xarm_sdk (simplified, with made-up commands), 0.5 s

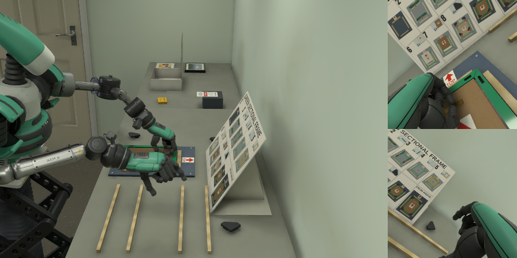R 574 -333 163, 47 4 -88, 88 7 47, 54, tips 15 0 125, 15 94 126, 6 44 75, -10 41 66, -22 39 59. L 538 92 25, 4 0 -100, -100 -1 -4, 0, tips 17 -36 107, 19 -53 109, 6 -44 69, -10 -41 61, -22 -40 55. Base. Camera 639 -1286 760, 0 91 -41, 100 0 2
right.set_servo_cartesian([573.9, -333.1, 162.8, 152.1, -0.1, 94.9])
right.set_gripper_position(479)
right.move_thumb(15.2, -0.2, 124.5)
right.move_index(15.0, 94.2, 125.7)
right.move_middle(6.4, 43.6, 74.9)
right.move_ring(-9.8, 40.7, 65.8)
right.move_little(-21.6, 39.4, 59.2)
left.set_servo_cartesian([538.3, 92.0, 25.2, -177.7, 0.1, -89.7])
left.set_gripper_position(0)
left.move_thumb(17.1, -36.3, 106.5)
left.move_index(18.8, -52.8, 108.7)
left.move_middle(6.2, -44.1, 69.1)
left.move_ring(-9.8, -41.1, 61.4)
left.move_little(-21.6, -40.0, 55.2)
base.move(0.0, 0.0, 0.0)

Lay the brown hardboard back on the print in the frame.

right.set_servo_cartesian([574.0, -332.7, 162.8, 152.1, 0.0, 94.9])
right.set_gripper_position(482)
right.move_thumb(14.5, -0.7, 124.9)
right.move_middle(5.6, 43.5, 74.7)
right.move_ring(-9.9, 40.8, 65.2)
right.move_little(-21.8, 39.5, 58.6)
left.set_servo_cartesian([538.6, 93.1, 25.1, -177.7, 0.0, -89.5])
left.set_gripper_position(93)
left.move_thumb(16.5, -25.6, 107.5)
left.move_index(16.9, -64.5, 107.7)
left.move_middle(6.2, -44.1, 71.2)
left.move_ring(-9.8, -41.0, 63.4)
left.move_little(-21.6, -40.0, 57.2)
base.move(0.0, 0.1, 0.0)
